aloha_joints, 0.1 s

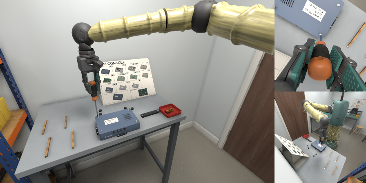R joints 106 37 70 88 102 81 -120, 842 -182 221, 2 -1 -100, 21 98 -1, 30. Torso joints 664. Base. Camera 329 110 472, 57 -70 -44, -77 -63 1
[1.851, 0.645, 1.227, 1.538, 1.779, 1.409, -2.089, 0.27, 0.664, 0.000, 0.000, 0.000]

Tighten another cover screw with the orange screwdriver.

[1.831, 0.649, 1.244, 1.543, 1.760, 1.410, -2.517, 0.19, 0.664, 0.000, 0.000, 0.000]
